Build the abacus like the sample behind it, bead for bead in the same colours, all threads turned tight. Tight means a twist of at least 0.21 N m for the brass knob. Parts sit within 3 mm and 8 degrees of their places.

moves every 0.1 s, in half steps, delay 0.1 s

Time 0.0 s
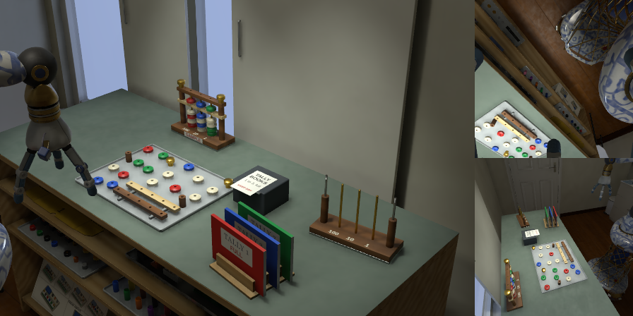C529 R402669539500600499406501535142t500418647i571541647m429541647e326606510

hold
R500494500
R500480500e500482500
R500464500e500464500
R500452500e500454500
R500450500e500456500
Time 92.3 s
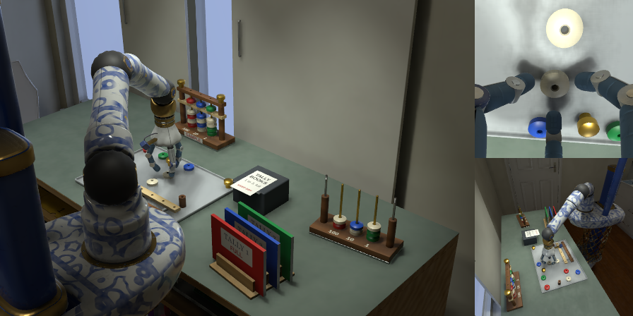C529 R442746684500600500461500592045t500470647i528516647m474515647e420641618

Rt500506500i496497500
R500500500t500506500i495498500m505497500
Rt500506500i495498500m505497500
Rt500506500i495498500m505497500
Rt500502499i498499499m503499499
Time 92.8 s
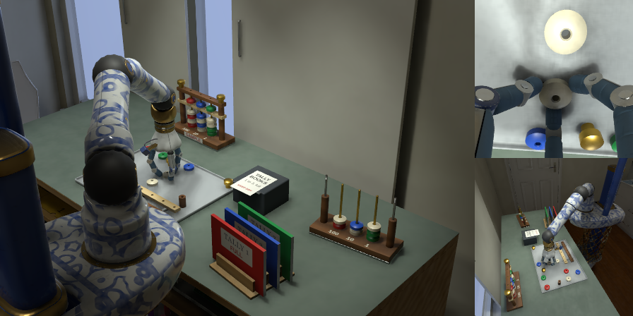C529 R441749684500600500461500592031t500479647i522513647m480512647e420643619

Rt500506497i493495496m508496496
Rt500510495i487492494m513492493
Rt500511494i486492493m514491492
Rt500511495m514492493
R501496498i487493494
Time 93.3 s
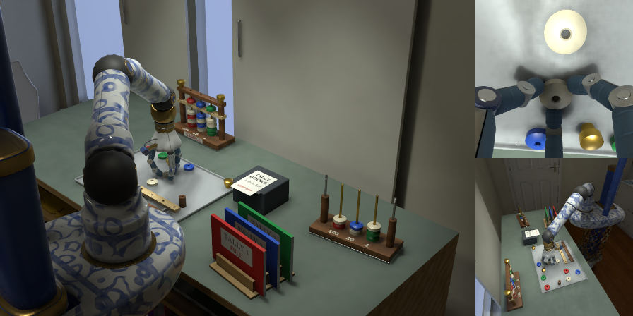C529 R441749684500600500461500592027t500481646i521512646m481511646e420643619

R506476497t500509496
R515456490i487496495
R546446470
R574444452
R598444437e539434474
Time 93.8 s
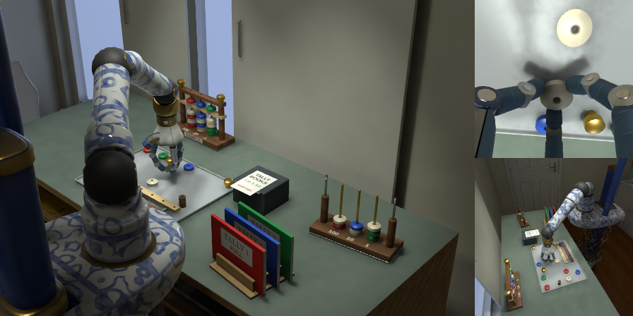C529 R448741680500600500460500592027t500481646i520510645m481511646e424632615

R608446431e543438471
R612450429i486497495m514491493e549444470
R612450429e554450468
R612450429e555456466
R612450429e553462465
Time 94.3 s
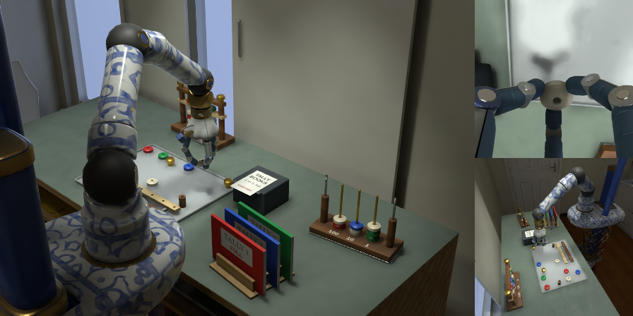C529 R475727662500600501461499592027t500482646i519511645m480511647e437617606

R612452429e552468467
R612454429e554474468
R612454429e554478468
R612456429e555486471
R615456428e557490472
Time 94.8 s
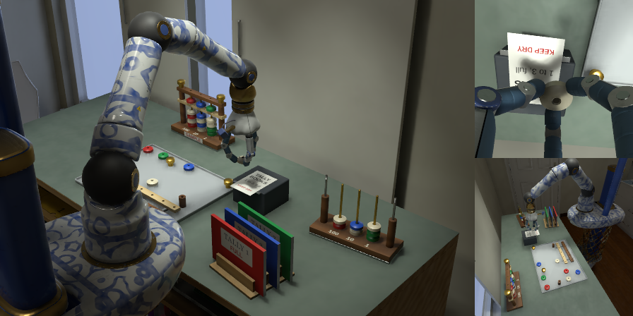C529 R501716645500600500461500592027t500482646i519511645m479511647e448611599

R615456428e559496471
R613458427500498500500i488497496m516493493e559502471
R613462427e560508474
R617468427
R618474426
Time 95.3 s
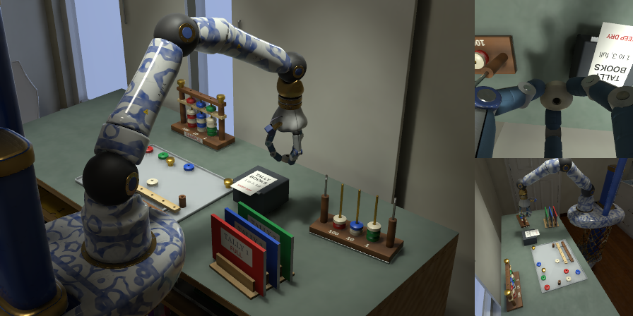C529 R533704624499600500460500592027t500482645i519512646m480511647e467612590

R618486426
R615496426
R609506430
R597514439
R570522456t499507497i487496495m517492492
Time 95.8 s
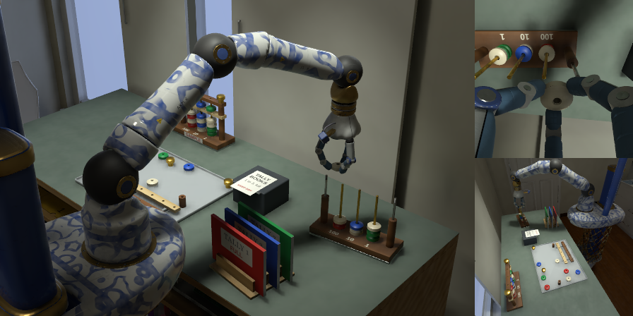C529 R563703605499600500460500592027t500482645i519512646m480511647e489624582

R544526474
R520516488
hold
R500500500
R500500500501500498500e493500508
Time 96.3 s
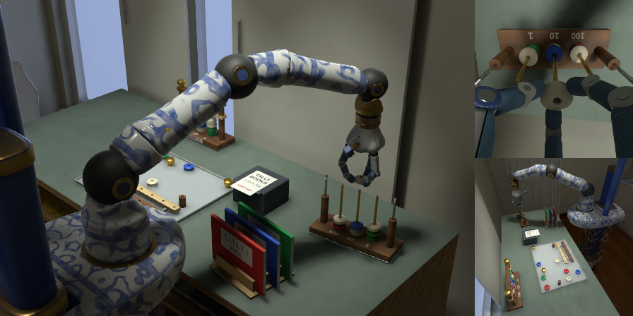C529 R571707600499600500460500592027t500482645i519512646m480511647e493629579

R500500500e493500508
Re498500504
hold
hold
R499512497
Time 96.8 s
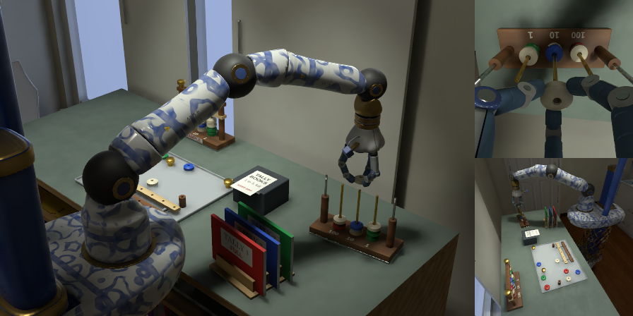C529 R571707600500600500460500592027t500482645i519512646m480511647e493629580

R498524495
R497530496t499506498i487497495
R499528497
R498530499
R500536500
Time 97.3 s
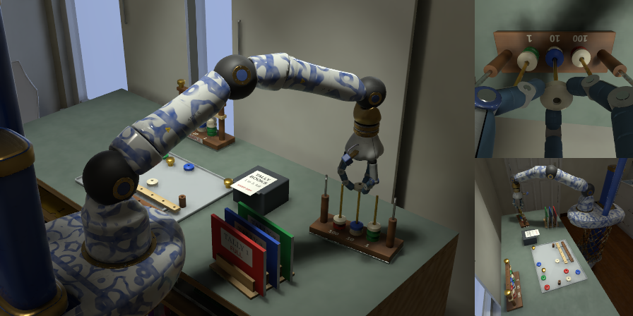C529 R570713600500600500460500592027t500481646i519512646m480511647e493631581

R500550500
R500564500
R500570500t499506497i488497495m518493491
R500568500
R500554500
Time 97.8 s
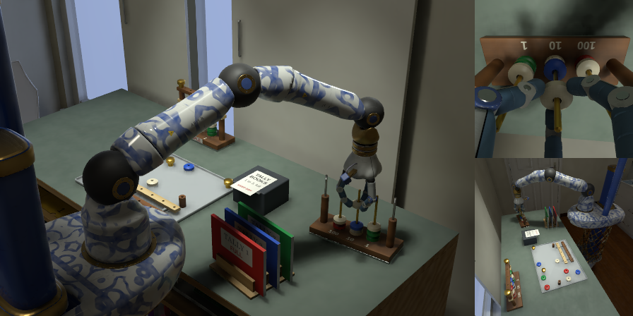C529 R570726599500600500460500592027t500482646i519512646m480511647e495636582

R500540500
R498522499
hold
hold
R500498500
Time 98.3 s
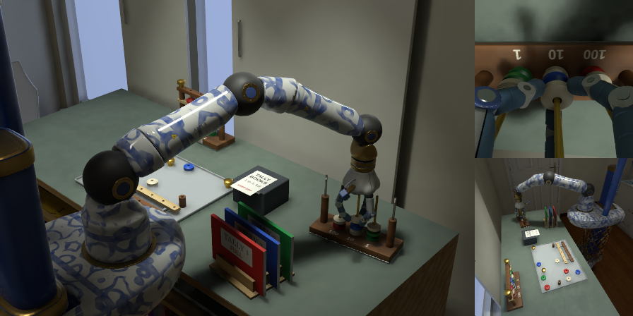C529 R570735600500600501460500592027t500482646i520512646m480511646e497640582

Rt499505498i490497496m513495494
Rt500502500i496499499m505498499
R500496500t500499500i501500500m499500500
Rt500499500i501501500m499501500
R500496500t500498500i502501500m499501500
Rt500497500i502502500m499501500
R500492500t500493500i505503500m496503500
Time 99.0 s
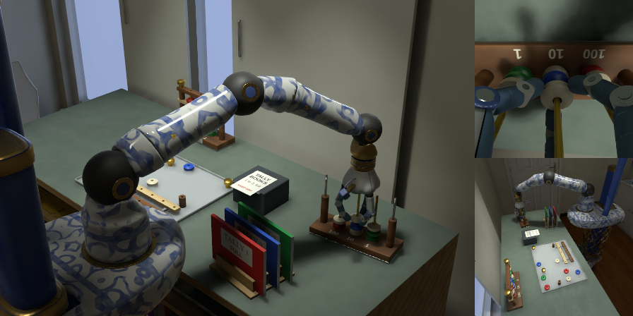C529 R570735600500600500460500592032t500479646i522513646m478513647e497640582

R500474500t500487500i509505500m491505500
R500450500t500488500
R498420499e484464500
R498396499i502501500
R500392500
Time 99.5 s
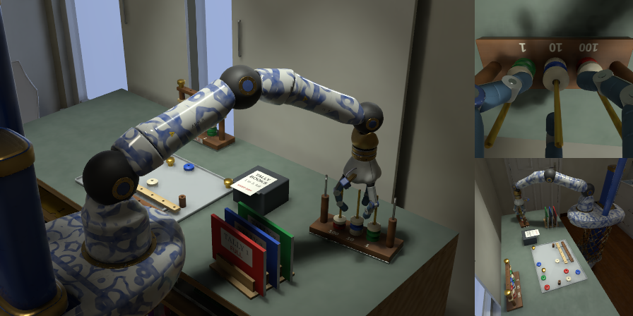C529 R570722600500600501460500592054t500466646i531518646m470517647e494633582

R497398501
R478424511
R450452525
R421476541
R399492552
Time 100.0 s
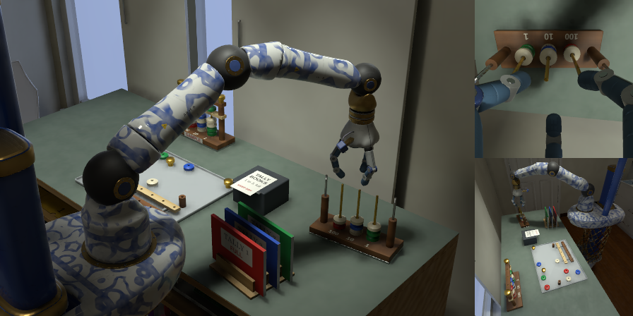C529 R564702603500600501460500592055t500465646i531518646m469518647e484620582

R386502558e416446532
R381506560e415454531
R380510562
R381514560
R378518561499500502500
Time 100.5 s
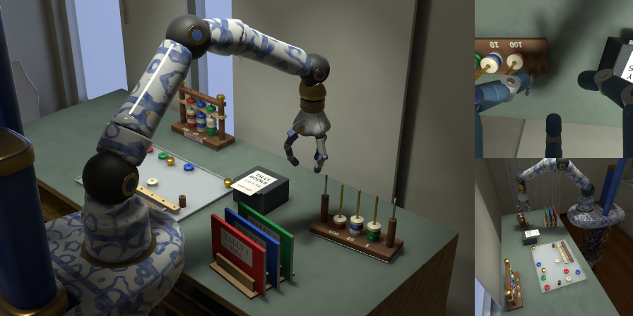C529 R534703619501600501460500592055t500465646i531518646m469518647e463607589

R378520561
R380520562e433488518
R382522561499500502500
R381522563
R380524562
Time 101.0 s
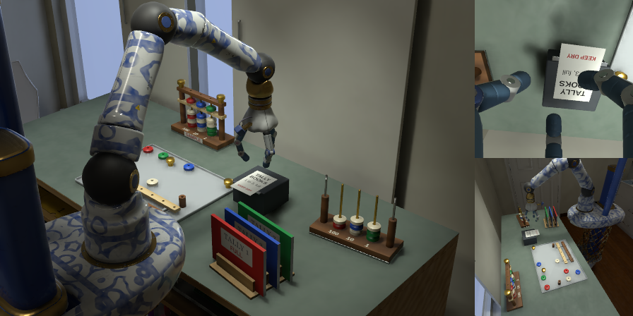C529 R503709635501600500460500592055t500465646i531518646m469518647e446604592

R379526559
R381526560e440512522
R381526560
R382528561
R381530560
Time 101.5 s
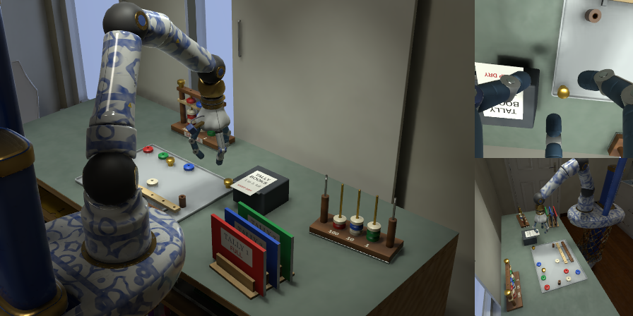C529 R472716651501600500460500592055t500465646i531518646m469518647e430607598

R382528561
R382530561e440536526
R382532561
R382532561
R383532559
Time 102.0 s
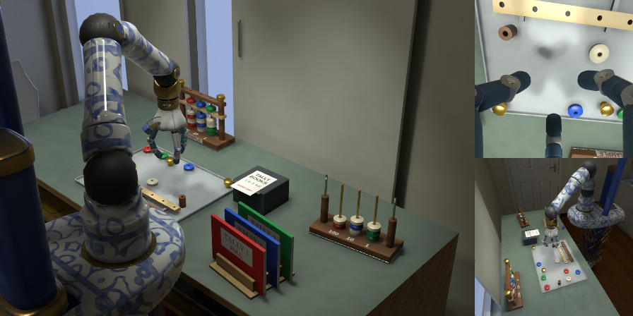C529 R441724667501600500460501592055t500465646i531518646m469518647e416616605

R382534561
R385536560e449566527
R396538553e454570525
R412542543
R445544529
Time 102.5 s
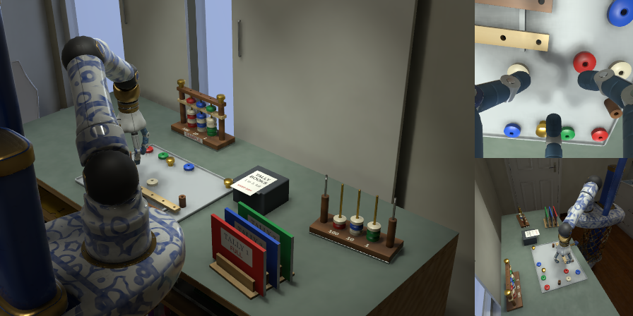C529 R415732681501600500460501592055t500465646i531518646m469518647e405630610

R475544516
R494526506
hold
R500500500
hold
